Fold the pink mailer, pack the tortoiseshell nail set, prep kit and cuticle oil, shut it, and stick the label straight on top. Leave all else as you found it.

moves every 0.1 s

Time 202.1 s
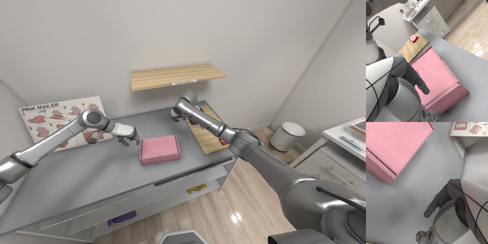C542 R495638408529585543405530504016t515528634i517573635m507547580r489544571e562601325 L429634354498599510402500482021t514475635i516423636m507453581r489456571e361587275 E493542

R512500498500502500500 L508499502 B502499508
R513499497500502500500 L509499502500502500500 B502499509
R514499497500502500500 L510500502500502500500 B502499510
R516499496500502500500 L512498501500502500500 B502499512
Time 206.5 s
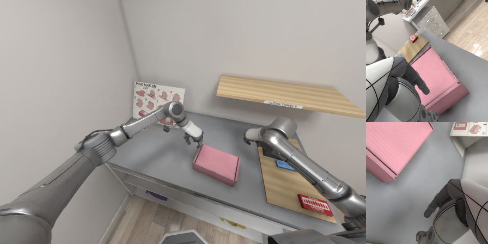C542 R598638355549586517426530560016t515528634i517573635m507547580r489544571e632608259 L512634352504599510411500545021t514475635i516423636m507453581r489456571e419592316 E493542

R509499489 L508499496500502500500 B502499511
R508499490500502500500 L508499496500502500500 B502499509
R506499491500502500500 L507499496 B502499508
R505499493 L505499496500501499500 B502499508
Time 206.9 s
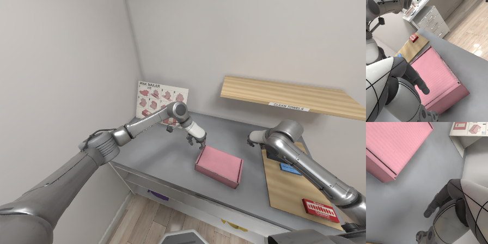C542 R601638352549586516428530562016t515528634i517573635m507547580r489544571e633607254 L515634351504599509412499547021t514475635i516423636m507453581r489456571e421592317 E493542

R504499494500501499500 L504499497500501499500 B501499506
R503499495 L502499498500501500500 B501500504
R502498496500501500500 L502499498 B500500503
R501498497
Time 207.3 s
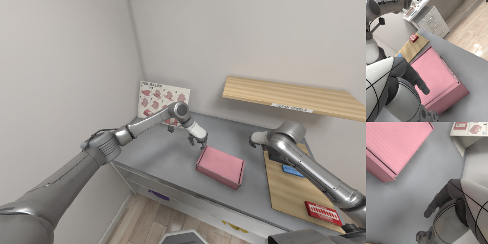C542 R602638350550585515429530563016t515528634i517573635m507547580r489544571e634606253 L517634350505599509412500548021t514475635i516423636m507453581r489456571e422592317 E493542

hold
hold
hold
R500499501500499499500
R506502508500496493500
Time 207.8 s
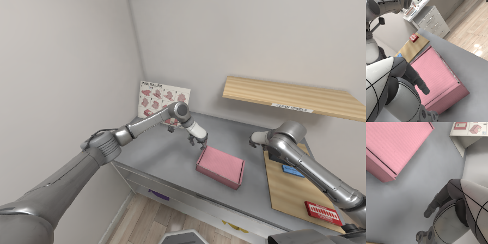C542 R603638350550585516428530563016t515528634i517573635m507547580r489544571e634606253 L517634350505599509412500548021t514475635i516423636m507453581r489456571e422592317 E493542

R513504517499493487500
R517506522498491485500
R518506523498490484500
R518506521499489484500
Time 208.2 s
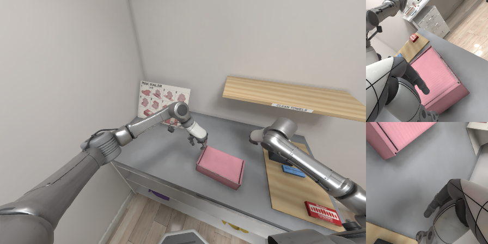C542 R610640359564574520429546554016t515528634i517573635m507547580r489544571e635602261 L517634350505599509412500548021t514475635i516423636m507453581r489456571e422592317 E493542

R517505521500489484500
R517506521499490484500
R517506522499490484500
R518506522499490484500
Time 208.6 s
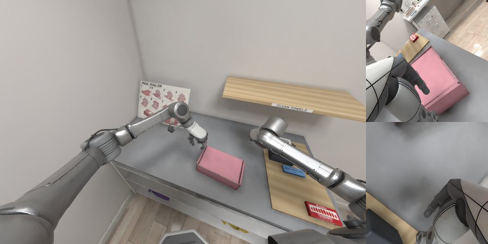C542 R618643369576559529435563542016t515528634i517573635m507547580r489544571e634599268 L517634350505599509412500548021t514475635i516423636m507453581r489456571e422592317 E493542

R519506522499491483500
R520506521499494483500
R521507520499498482500
R521506518499504483500
